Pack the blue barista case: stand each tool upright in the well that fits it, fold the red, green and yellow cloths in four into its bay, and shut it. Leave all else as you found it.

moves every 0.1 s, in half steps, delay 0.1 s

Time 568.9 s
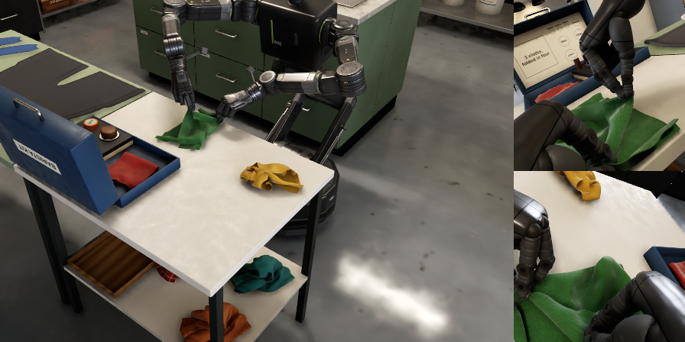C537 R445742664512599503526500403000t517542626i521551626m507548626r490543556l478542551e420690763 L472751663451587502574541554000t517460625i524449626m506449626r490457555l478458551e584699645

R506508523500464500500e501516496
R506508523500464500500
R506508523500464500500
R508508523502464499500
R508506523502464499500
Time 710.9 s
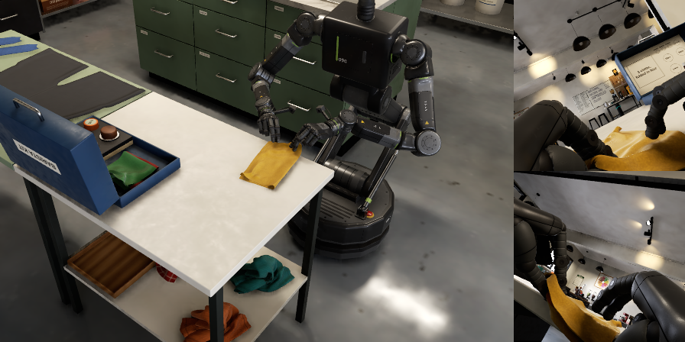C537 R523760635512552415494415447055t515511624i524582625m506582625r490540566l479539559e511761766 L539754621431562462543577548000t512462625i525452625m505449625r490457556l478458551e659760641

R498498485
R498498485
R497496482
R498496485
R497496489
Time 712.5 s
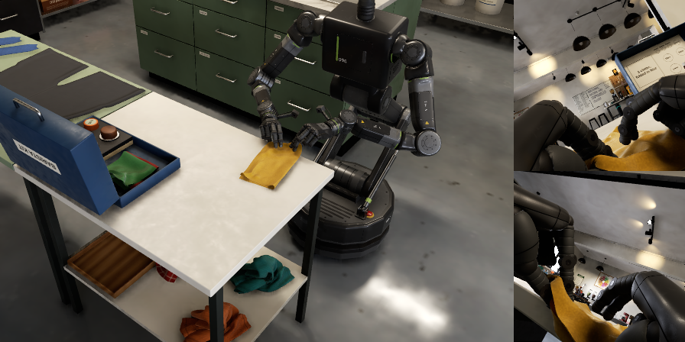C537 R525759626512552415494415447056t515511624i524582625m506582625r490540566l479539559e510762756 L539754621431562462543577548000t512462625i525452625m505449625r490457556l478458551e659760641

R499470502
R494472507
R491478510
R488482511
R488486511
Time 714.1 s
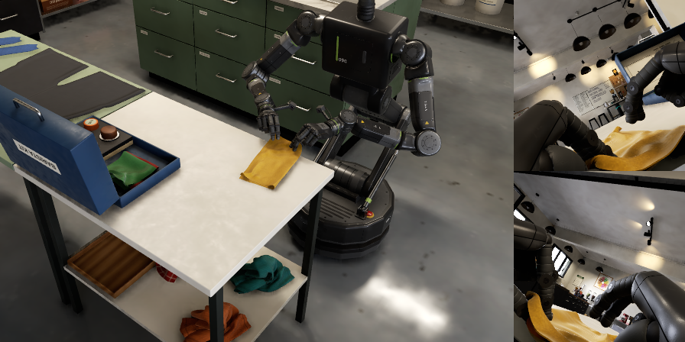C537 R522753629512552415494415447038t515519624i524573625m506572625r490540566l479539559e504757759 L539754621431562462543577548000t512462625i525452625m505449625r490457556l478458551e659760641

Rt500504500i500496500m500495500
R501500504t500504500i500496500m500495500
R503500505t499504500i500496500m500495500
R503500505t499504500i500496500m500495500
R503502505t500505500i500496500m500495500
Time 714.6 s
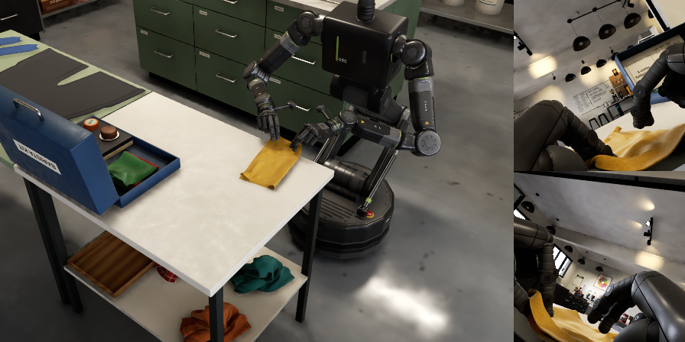C537 R522753630512552415494415447025t515525624i524566625m506564625r490540566l479539559e505758760 L539754621431562462543577548000t512462625i525452625m505449625r490457556l478458551e659760641

R501502504t500505500i500496500m500495500
R503502505t500505500i500496500m500495500
R501500504t500505500i500496500m500495500
R503500505t500505500i500496500m500495500
R500500506t500505500i500496500m500495500
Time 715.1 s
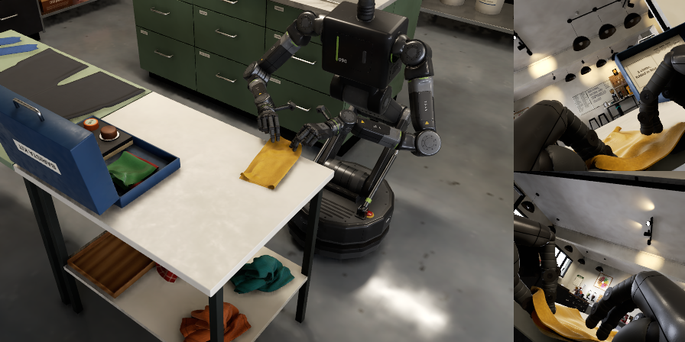C537 R522754631512552415494415447011t515533625i524560625m506556626r490540566l479539559e506758761 L539754621431562462543577548000t512462625i525452625m505449625r490457556l478458551e659760641

R502500507t500505500i500496500m500495500
Rt500505500i500496500m500494500
R501500504t500505500i500496500m500494500
R501502502t500506500i500495500m500495499
Rt500508499i499495500
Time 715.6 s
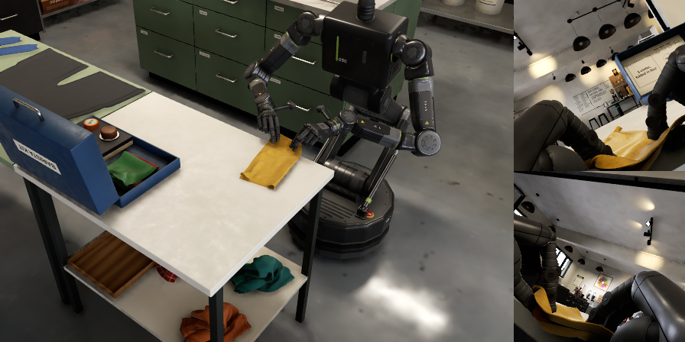C537 R522755632512552415494415447001t515537625i524555626m506550627r490540566l479539559e506758762 L539754621431562462543577548000t512462625i525452625m505449625r490457556l478458551e659760641

Rt500504498i499494499
Rt500504498i499493498
Rt501513496i498495498m499493496r500500499
R501498502t502522493i497493497m499489494r500500497l501501498
Rt503529489i497490495m498486492
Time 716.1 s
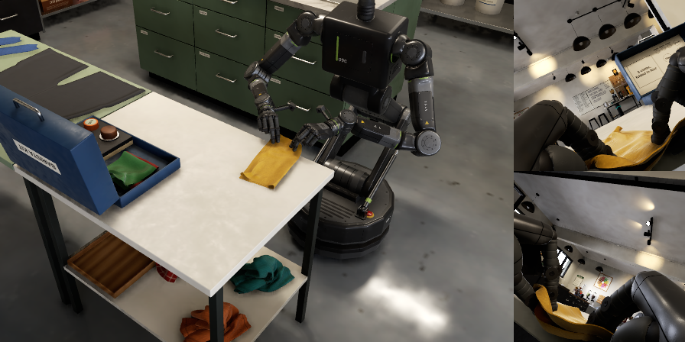C537 R522755632512552415494415447000t515536626i524551626m507550627r490540566l479539559e507759762 L539754621431562462543577548000t512462625i525452625m505449625r490457556l478458551e659760641

Rr500500497l501500497
Rr500500497l500500498
Rr500500497l500500498
R500496500r500500497l500500498
R499488498502500501500r500500497l500501498 L499492498502500499500
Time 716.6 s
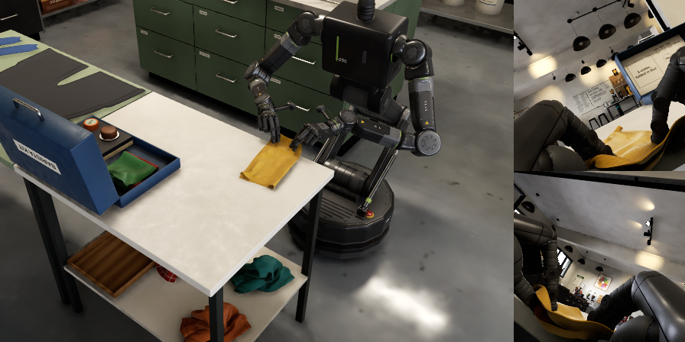C537 R522755633512552415494415447000t515538625i525551625m508551627r490540561l479539555e507759763 L539754621431562462543577548000t512462625i525452625m505449625r490457556l478458551e659760641

R496480493506500500500l500501498e460466488 L496484493504502499500
R493470488511500499500r500501497l500501498e441444481 L493472488505502497500
R490460485513502498500l500501498e435430473 L490468485506504495500
R490456483513502498500t502524491i496491497m497487493l500501498e436424469 L489462482507504496500
R488458484515502498500t501517494i497494498m498490495r500501499e442422469 L490464483507504496500
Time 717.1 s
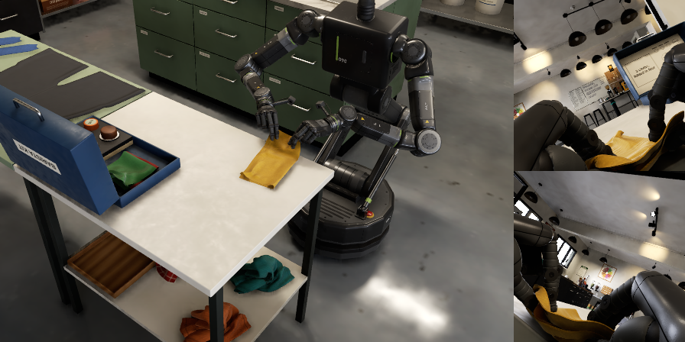C537 R520749630513558419493419441000t516538626i525551625m508551627r490541557l478541552e497749759 L537749618432565466546574550000t512462625i525452625m505449625r490457556l478458551e657757636

R488456484515502498500t501515495i498495498m497492496l500501499e449424468 L490462483507504496500
R488454484513502498500t501517495i498494498m497491496r499501499e457424469 L489460482507504496500
R483452479513502498500t501516495m498492496r499501499e463424469 L483456479508502494500
R478446475511502497500e470424466 L481452474507504496500
R477446472512502495500r500501500 L477450472507504496500
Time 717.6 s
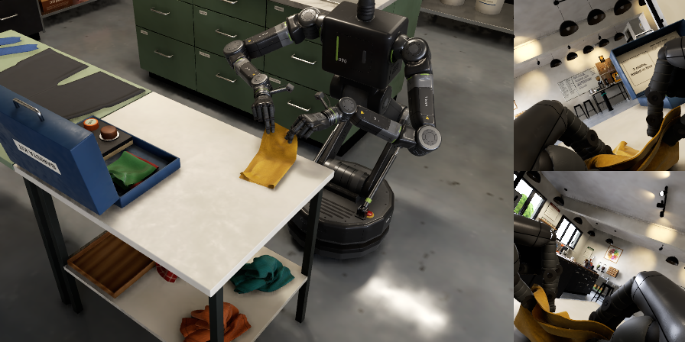C537 R516738625512567427490427432000t515537626i523552626m507550627r490542556l478542551e484730750 L533739613434570473550568554000t512462625i525452625m505449625r490457556l478458551e652748628

R477446472512500495500 L477450471507504496500
R477444472511500497500t501517494i499493497m499491495 L479446473507504496500
R477444472511502497500t502519494i499492497m498490495 L479448473507504496500
R479444473511502497500t501516495i499494498m498492496 L479448473507504496500e475448472
R477444472511502497500t501518494i498493497m498490495 L479450473507504496500
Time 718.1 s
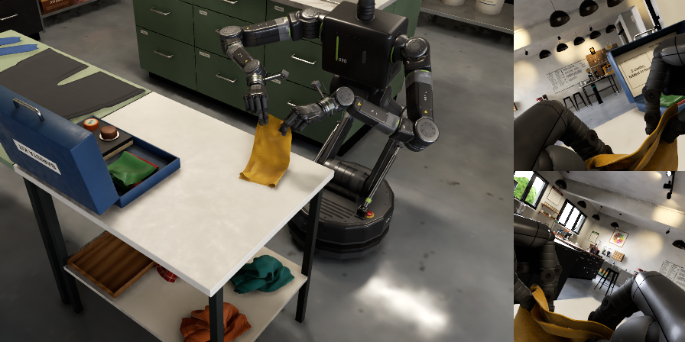C537 R510725617514574434486435425000t515537626i524552626m506550627r490543556l478542551e479710742 L527727606436574480554562556000t512462625i525452625m505449625r490457556l478458551e645737620

R477444472511502497500t502520493i497492497m499489494 L479450471506504495500
R477444472510502495500t501518494i498493497m500490495 L479450471507504496500
R479444473509502496500t502520493i498492497m500489494 L479448471507504496500
R476444474509502496500t502522492i498490496 L479446473506504495500
R478444477507502496500t502524491i497490496m498488493e515426477 L478446477505504497500
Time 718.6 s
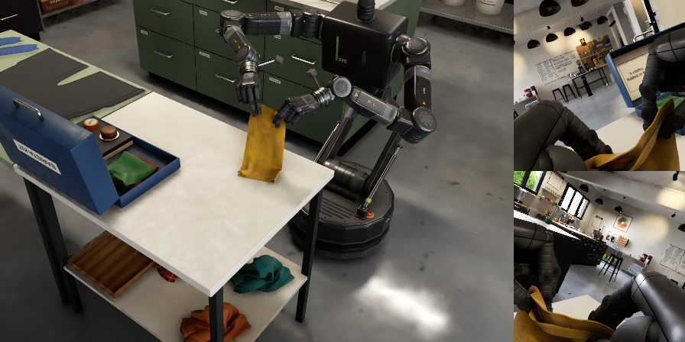C537 R504712610516579441483443420000t515538626i524552626m506550627r490543556l478542551e480691735 L520715599438578487559556558000t512462625i525452625m505449625r490457556l478458551e638724615

R475444480505504497500t503526489i496489495m499486492e517434478 L478446477505504497500
R475444480505504497500t503527489i496488495e518444480 L476446476505504497500
R476444481505502497500e517460478 L476446476505504497500
R476444481505502497500e515474475 L476446476505504497500
R477448479507504498500e515488471 L478450477505504497500
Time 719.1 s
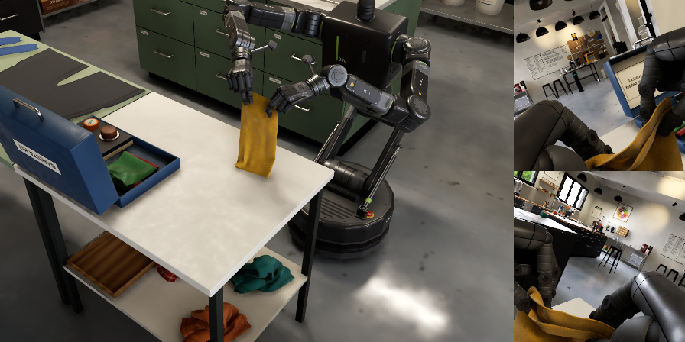C537 R497699604517581444480448417000t515538626i524553626m506550627r490543556l478542551e484675730 L514702593440580494563552558000t512462625i526452625m505449625r490457556l478458551e630712613

R475440478505504497500t502525491i497489496m499487493 L476444476503504497500
R475446480505504497500t502523491i498490496m499488493 L476450476503502497500
R475446480505502497500t501516494i499493497m499491495 L475448478503502497500
R474448482t500515495m497492496 L476450481503502497500
R475454486502502499500i498494498 L475456485
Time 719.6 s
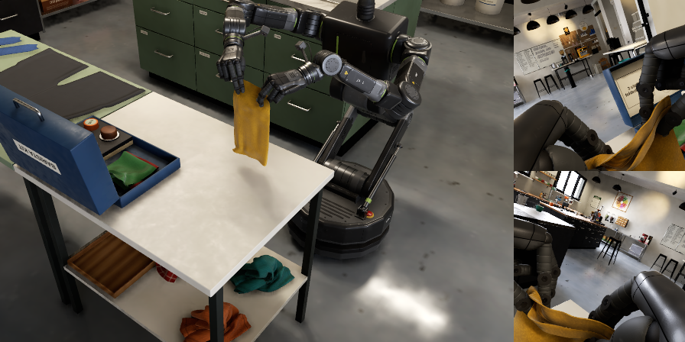C537 R490685598518584448477453415000t516538626i524552626m509550627r490543556l478542551e488673722 L507689587442582499566547558000t512462625i526452625m505449625r490457556l478458551e620700614

R476460491 L477462487500500500500
R479468494 L479470492
R484476497 L485476494
R492486500
hold
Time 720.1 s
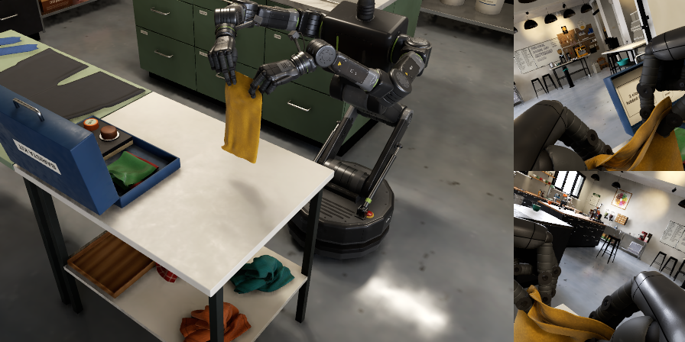C537 R485678596518584449476454415000t515537626i524553626m507550627r490543556l478542551e491672716 L501681584443582500566547558000t513462625i526452625m505449625r490457556l478458551e612692618

hold
Rt501518494i498492497m498491495
Rt501520493m498490494
Rt501522492i498490496m498489494
Rt502524491m499488493
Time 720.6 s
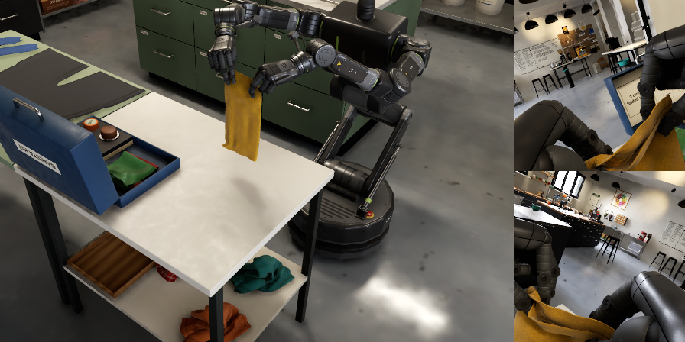C537 R485678596518584449476453415000t515537626i524553626m506550627r490543556l478542551e492671716 L501681584443582499566547558000t513462625i526452625m505449625r490457556l478458551e611691618

Rt502526490i497488495m500487493
Rt503527489
hold
hold
hold
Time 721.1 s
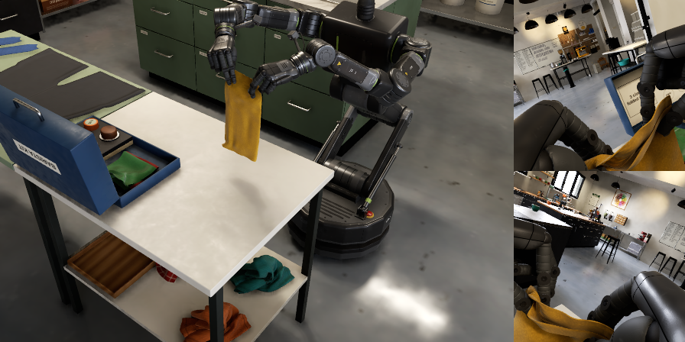C537 R484678596518584449476453415000t516538626i525552626m509550627r490543556l478542551e492671716 L501681584443582499566547558000t513462625i526452625m505449625r490457556l478458551e611691618

hold
hold
hold
hold
hold
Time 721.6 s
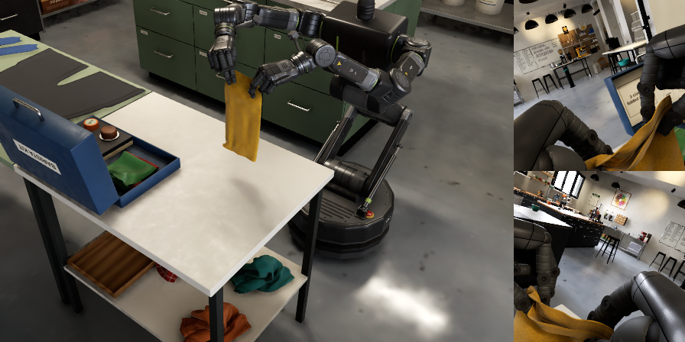C537 R484678596518584449476453415000t516538626i525552626m509550627r490543556l478542551e491671716 L501681584443582499566547558000t513462625i526452625m505449625r490457556l478458551e611691618

hold
B502498500
B508492500
B515483500
B523475500
B529468500
B535461499
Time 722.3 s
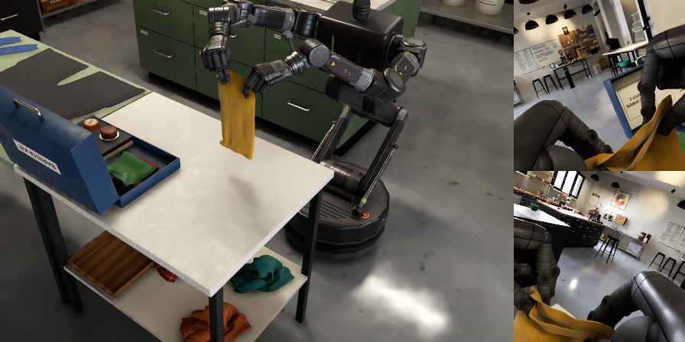C537 R478677595517584449476453415000t516538626i525552626m509550627r490543556l478542551e484672715 L494681583442582499566547558000t513462625i526452625m505449625r490457556l478458551e603691617

B540456499
B544453500
L501496502 B546450500
B547448500
B547448499
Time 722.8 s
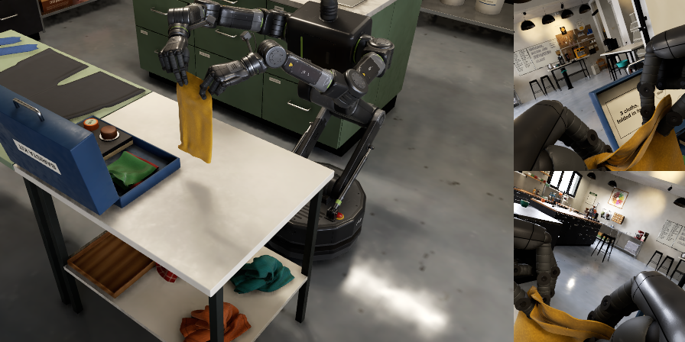C537 R446678591517584449476453415000t516538626i525552626m509550627r490543556l478542551e453672711 L463681579443582499566547558000t513462625i526452625m505449625r490457556l478458551e572691614

R503494505 B546450499
B544452500
Rt501523491i496490496m496488493 B541455500
Rt500517494i497494497m497491495 B536460500
B530467500
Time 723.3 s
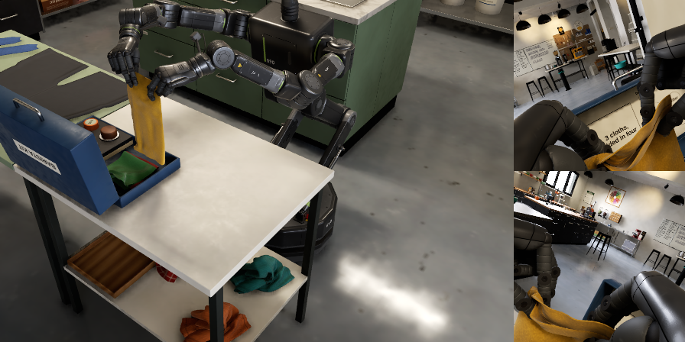C537 R410678588518584449475453415000t516538626i525552626m509550627r490543556l478542551e418671708 L427681576443582499566547558000t513462625i526452625m505449625r490457556l478458551e538691610

Rt500515495i498494498m497492496 B525473500
B518481500
B510489500
hold
hold
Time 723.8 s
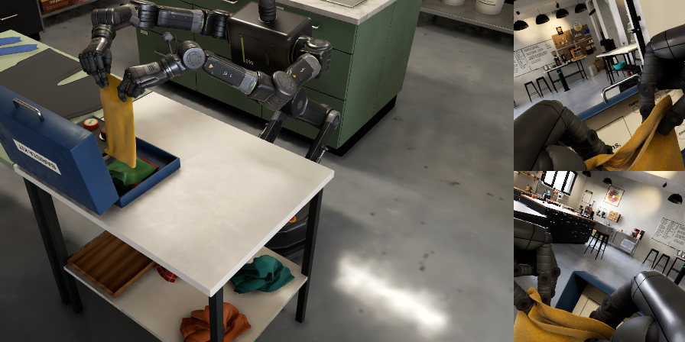C537 R393678586518584449475453415000t516538626i524553626m507550627r490543556l478542551e401671706 L410681574443582499567547558000t513462625i526452625m505449625r490457556l478458551e521691608

hold
hold
Rt500517494i499492497m499491495
Rt501520493i498491496m498490494
Rt501522492i498490496m498489494
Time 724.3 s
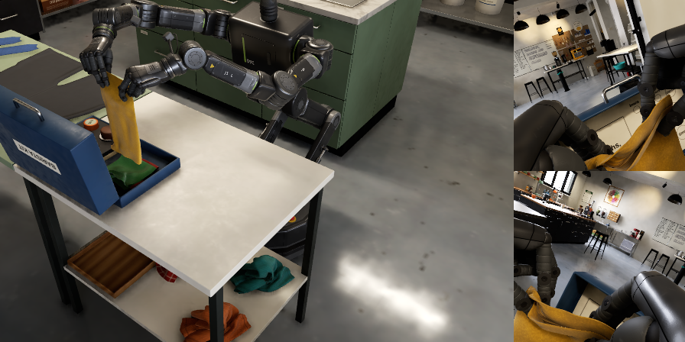C537 R394677586517584449475453415000t516538626i524553626m507550627r490543556l478542551e401671706 L410681574443582499566547558000t513462625i526452625m505449625r490457556l478458551e521691608

Rt501524491i497490496m498488493
Rt502526490i497488496m499487493
Rt501525490
Rt500521492i497491496m497490494
Rt499516495i498494497m497492496
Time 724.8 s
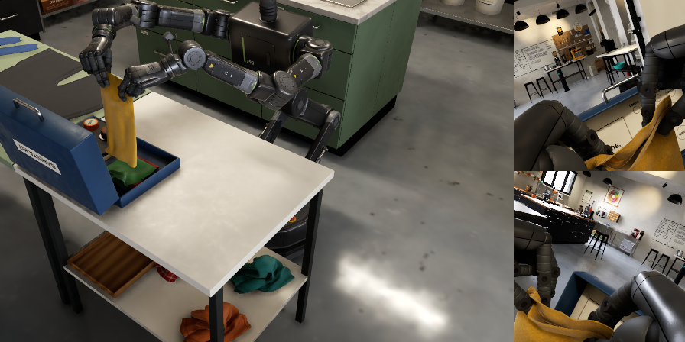C537 R394677586517584449476453415000t517538626i525552626m509550627r490543556l478542551e401671706 L410681574443582499566547558000t513462625i526452625m505449625r490457556l478458551e521691608

Ri498493497
R503494503t500519494i498492497m497490495 L503494503
Rt500521493i497491497m498489494e502506494 Le496502499
R503494503t500519494i497491497m498490495e500510494 Le493508496
Rt500515495i498493498m498492496e498516491 L504498501e492514493
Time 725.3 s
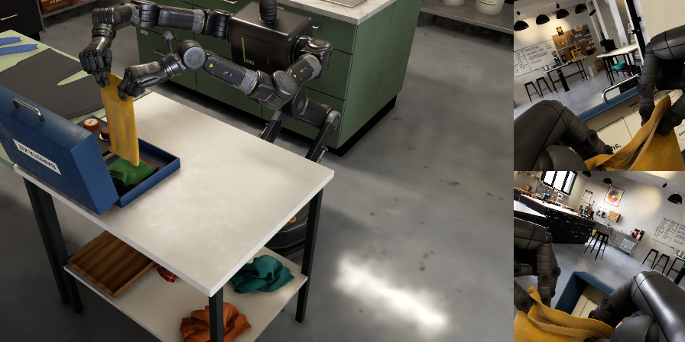C537 R394677586517584449476453415000t517538626i524553626m508550627r490543556l478542551e401671706 L410680574443582499566547558000t513462625i526452625m505449625r490457556l478458551e520691608

Re498516491 Le492512493
R503492503m498491495e498518491 L503492503e490514493
Ri498493497e497522489 Le488518490
Rt500516495e496526486 L503494503e486520490
R503494503e496528486 Le486520490
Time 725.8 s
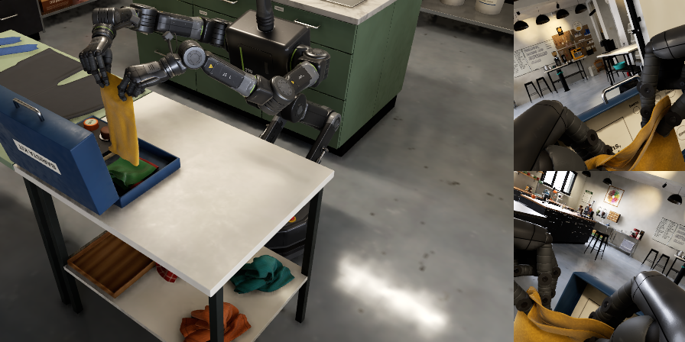C537 R394677586517584449475453415000t516538626i524553626m506550627r490543556l478542551e400676704 L410680574443582499567547558000t513462625i526452625m505449625r490457556l478458551e519695606

Re498528485 Le484522491
Re499530483 Le484524491
Re499530481 Le482522491
Re500532479 Le482522491
Re500532477 Le481522493
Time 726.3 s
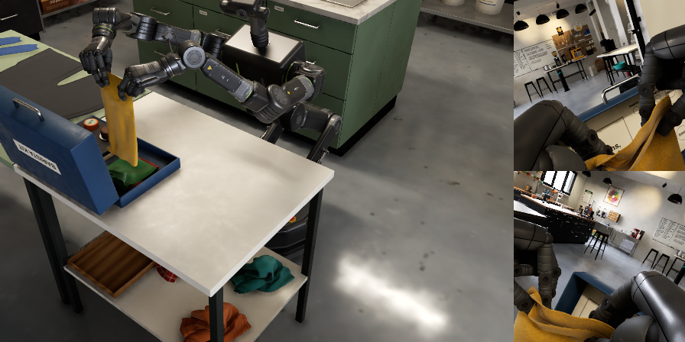C537 R394677586517584449475453415000t516538626i524553626m506550627r490543556l478542551e399683702 L410680574443582499566547558000t513462625i526452625m505449625r490457556l478458551e515701603

Re502530478 Le483522495
R503496503e502526480 L503496503e485518496
Re504526480 Le485518496
R502500501 L504500501
Re503520482 L502502499e488514499
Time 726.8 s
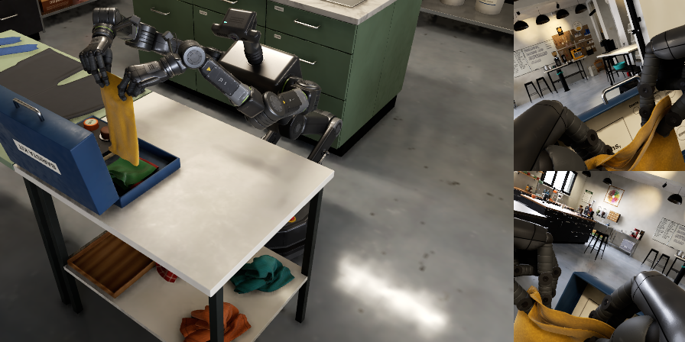C537 R394677586517584449475453415000t516538626i524553626m506550627r490543556l478542551e399690698 L410680574443582499566547558000t513462625i526452625m505449625r490457556l478458551e511706601

R504496501 L504496501e487508500
hold
R500500500
hold
hold
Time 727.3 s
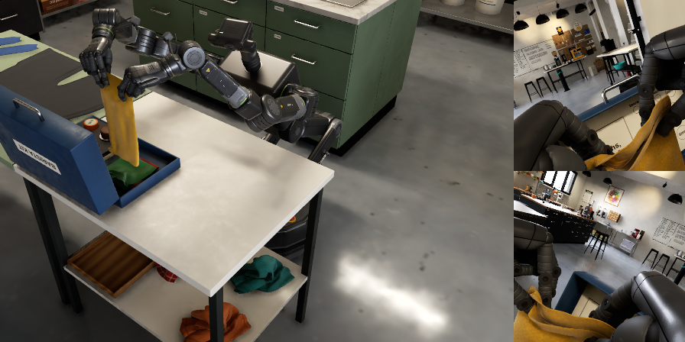C537 R394677586517584449476453415000t516538626i524553626m506550627r490543556l478542551e399692696 L410680574443582499566547558000t513462625i526452625m505449625r490457556l478458551e510707601

hold
hold
hold
hold
hold
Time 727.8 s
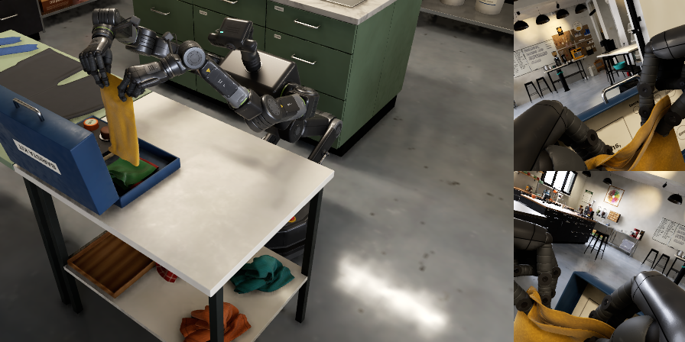C537 R394677586517584449475453415000t516538626i524553626m506550627r490543556l478542551e399692696 L410681574443582499566547558000t513462625i526452625m505449625r490457556l478458551e510708600

hold
hold
R499500498 L499500496
R494502492498500501500 L496502491499500502500
R489504486 L492504485497500503500
R487504482496500501500 L490506478
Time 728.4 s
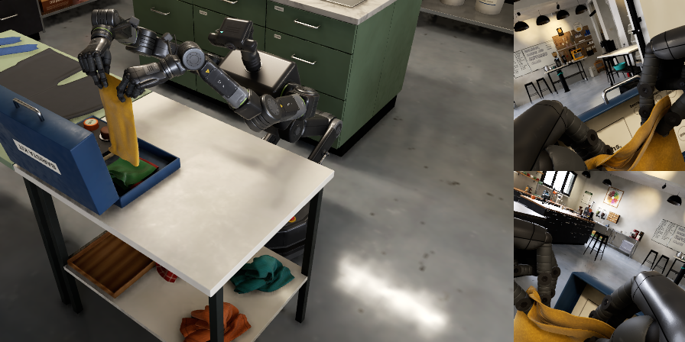C537 R393678585517584448476452415000t516538626i524553626m506550627r490543556l478542551e399693695 L409681573442582499566548558000t513462625i526452625m505449625r490457556l478458551e509708601

R485504479496500501500 L486506475497500503500
R483506479496500501500 L488504476497500503500
R485504481496498501500 L488506478497500503500
R487506482495500503500t500516494i498492497 L489506480497500503500
R487508486495500503500t500519494i498491497m500490495 L490508483496500505500
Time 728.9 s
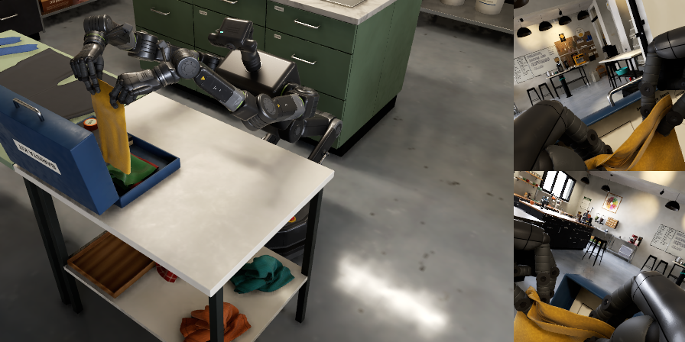C537 R388679579517582445477450417000t516538626i524553626m506550627r490543556l478542551e402695689 L405683567440580497565551557000t513462625i526452625m505449625r490457556l478458551e506708602

R489510486493500502500t501521492i497490496m499489494 L492508483496500505500
R491510489t501523492i497489496m498488494 L494510486496500505500
R493510490496500501500t501525490i497488495m498487493 L493510488495500503500
R494506492496500501500t502527489i497487495m502486492 L496508491497498503500
R497502495495500503500 L498506493497500503500
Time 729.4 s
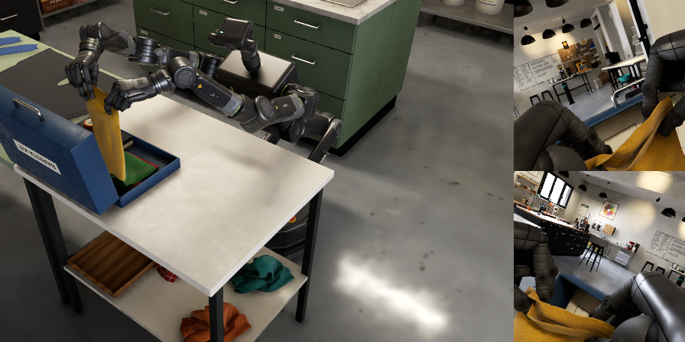C537 R385682574516580442477446419000t516538626i525553626m506550627r490543556l478542551e402698686 L402685562437578495563555555000t513462625i526452625m505449625r490457556l478458551e505710602

R500500500
hold
hold
hold
hold
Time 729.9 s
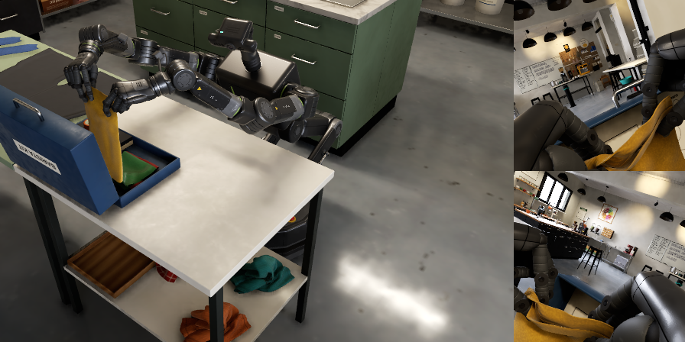C537 R385683574515579441478444420000t516538626i525553626m505549627r490543556l478542551e402699686 L402686562436577494562556554000t513462625i526452625m505449625r490457556l478458551e505711602

hold
hold
hold
hold
hold
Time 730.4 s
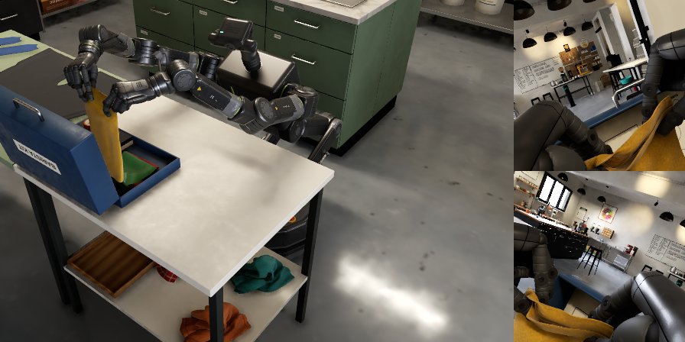C537 R385683574515579441478444420000t516538626i525553626m505549627r490543556l478542551e402699686 L402686562436577494562556555000t513462625i526452625m505449625r490457556l478458551e505711602

hold
hold
R505500506 L505500504
R506504508 L508504507
R509508513 L512508510
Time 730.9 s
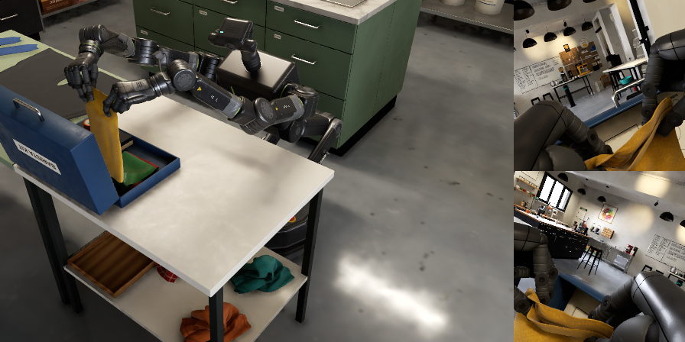C537 R385683574515579441478444420000t516538626i525553626m505549627r490543556l478542551e402699686 L402686562436577494562556555000t513462625i526452625m505449625r490457556l478458551e505711602

R510510515 L513512512
R510512515 L513512514
R510512515502500499500 L511514514501500498500
R511512514 L511514512
R513514514502500499500e489502516 L511514512502500499500
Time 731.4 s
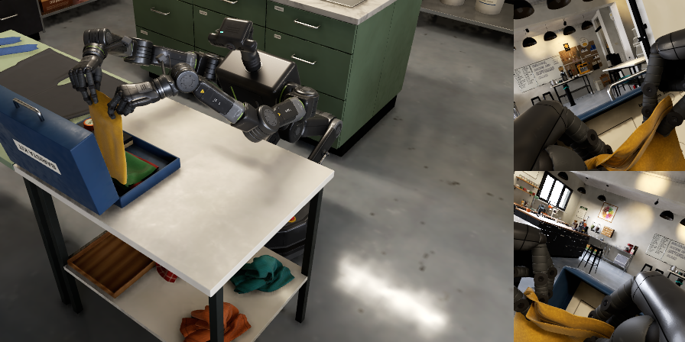C537 R387687577516579441477445420000t516538626i525553626m505549627r490543556l478542551e397701691 L404690565437577494563555555000t513462625i526452625m505449625r490457556l478458551e508716599

R512516516 L513516514503500497500
R513514518502500499500 L516516517
R515516521504500499500 L517516520503500497500
R517518521504500499500 L517518520503500497500e516514488
R517518521504500499500 L517518520503500497500
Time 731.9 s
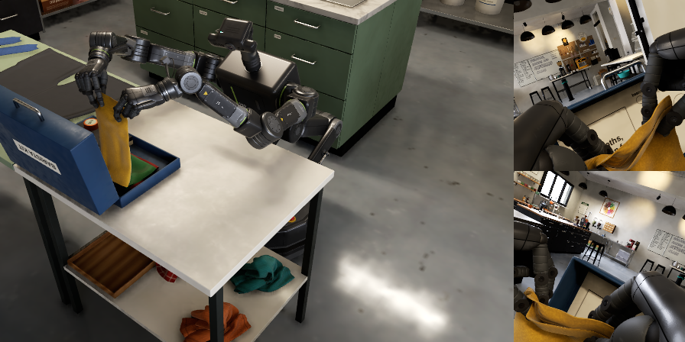C537 R390692581516581443477447418000t516538626i525553626m505549627r490543556l478542551e393701697 L407695569439579496564553556000t513462625i526452625m505449625r490457556l478458551e511720596

R516518523504500499500 L517520520503500497500
R518518524506500500500 L517520521503502497500
R516520523507500498500 L519520522504502495500
R518522524507498498500 L519522522504500493500
R518524524509500498500 L519522522506500493500
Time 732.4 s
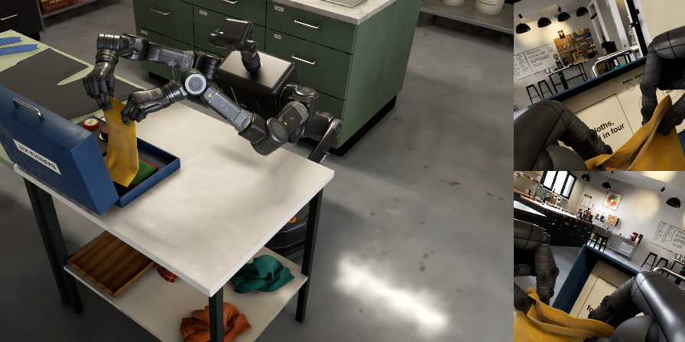C537 R393697586517583447476451416000t516538626i525553626m505549627r490543556l478542551e390702703 L411700574441581498565549558000t513462625i526452625m505449625r490457556l478458551e515724593

R518524524509500496500e496496515 L517524521506500493500
R518522524509500496500e496496513 L519524522506502493500
R518522524509500498500 L519524522506502493500
R518524524511500499500 L519524522507500492500
R518524524509500496500 L519524522507500492500
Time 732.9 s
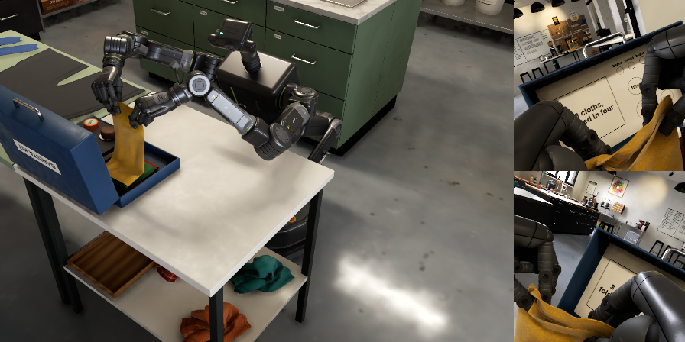C537 R398704592519586453475458413000t516538626i525553626m505549627r490543556l478542551e388702708 L415707579446584502568542560000t513462625i526452625m505449625r490457556l478458551e518728591

R520524525509500496500 L518524524507500492500
R518524524509500498500 L519524522506500493500
R518524524511498499500 L517524521506500493500
R518524524511498497500 L517524520506500493500
R518522524509500496500 L517522521506502493500
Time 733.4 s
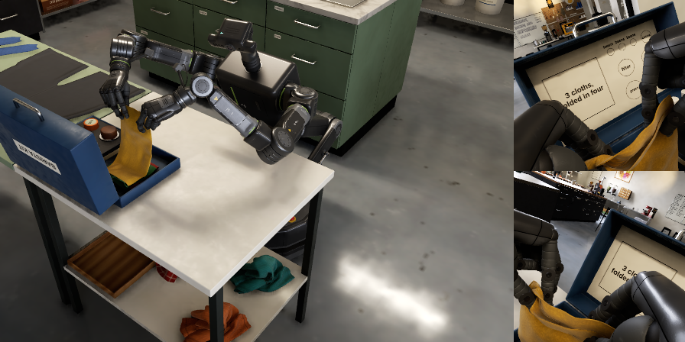C537 R402711598521589460475466410000t516538626i525553626m505549627r490543556l478542551e386703712 L419714585451587507570534562000t513461625i526452625m505449625r490457556l478458551e520731590

R518522524509500498500 L517522521504502493500
R518522524509500498500 L517520521505500491500
R518522524509500498500 L517522520507500492500e509504498
R516522523509500496500 L517522520506500493500
R519522522509500496500 L517520520506500493500
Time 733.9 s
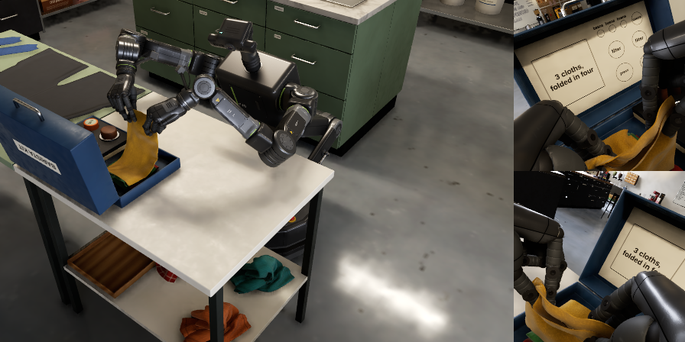C537 R406718604523592467474473407000t516538626i525553626m505549627r490543556l478542551e385704716 L422721590457590512572526564000t513461625i526452625m505449625r490457556l478458551e522733589

R517524521509500498500 L517522520506500493500
R517522521509500498500 L517522520506502493500
R517520521509498498500 L517520520506502493500
R515516519507500498500 L514514517504500495500
R511512514507500498500e501496504 L511510512503500497500
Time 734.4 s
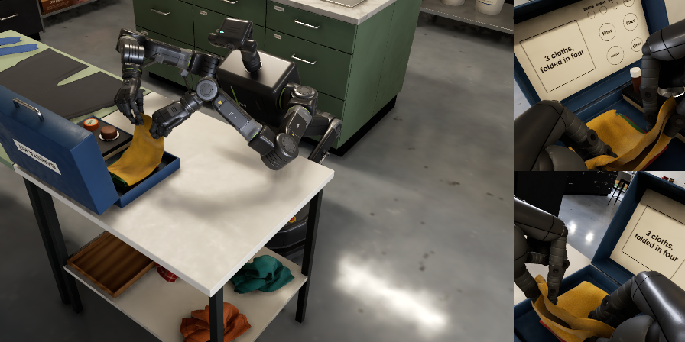C537 R410724609525593474474481406000t516538626i525553626m505549627r490543556l478542551e384705718 L426727596462591517574519565000t513461625i526452625m505449625r490457556l478458551e524736589

R506506508 L507504506
L504500501501500498500
Li494511495
hold
Li495512495
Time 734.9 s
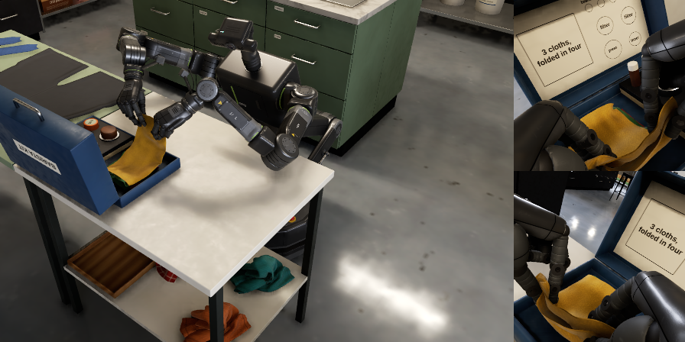C537 R411726610526594476473483405000t516538626i525553626m505549627r490543556l478542551e384704719 L427728597464592517574517565000t512461625i523451625m505449625r490457556l478458551e524736589

L504496501
Li498514494
hold
hold
Li493511495
